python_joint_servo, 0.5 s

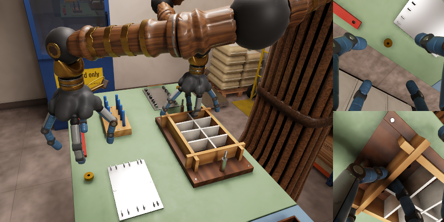R joints 41 61 -123 124 46 -83 11, 400 -52 922, 2 1 -100, 11 99 1, 14, tips 0 -16 178, 118 0 175, 0 17 178, -124 -1 172. L joints 19 73 -93 56 77 -79 30, 842 125 1007, -1 0 -100, -99 14 1, 123, tips 0 76 179, 66 0 179, 0 -66 179, -69 0 179. Torso joints 543. Base. Camera 829 722 1475, -32 -78 -53, -94 35 5
right.servo_j([0.709, 1.060, -2.139, 2.160, 0.812, -1.449, 0.189])
right.gripper.move(0.014)
right.move_thumb(0.000, -0.016, 0.178)
right.move_index(0.118, 0.000, 0.175)
right.move_middle(0.000, 0.017, 0.178)
right.move_ring(-0.124, -0.001, 0.172)
left.servo_j([0.332, 1.270, -1.616, 0.969, 1.342, -1.371, 0.532])
left.gripper.move(0.123)
left.move_thumb(0.000, 0.076, 0.179)
left.move_index(0.066, 0.000, 0.179)
left.move_middle(0.000, -0.066, 0.179)
left.move_ring(-0.069, 0.000, 0.179)
torso.move(0.543)
base.move(0.000, 0.000, 0.000)

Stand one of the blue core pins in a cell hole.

right.servo_j([0.715, 1.093, -2.049, 2.230, 0.887, -1.525, 0.230])
right.gripper.move(0.023)
right.move_thumb(0.000, -0.022, 0.179)
right.move_index(0.146, 0.000, 0.158)
right.move_middle(0.000, 0.021, 0.179)
right.move_ring(-0.146, 0.000, 0.158)
left.servo_j([0.332, 1.270, -1.616, 0.968, 1.343, -1.370, 0.531])
left.gripper.move(0.082)
left.move_thumb(0.000, 0.055, 0.179)
left.move_index(0.043, 0.000, 0.179)
left.move_middle(0.000, -0.043, 0.179)
left.move_ring(-0.046, 0.000, 0.179)
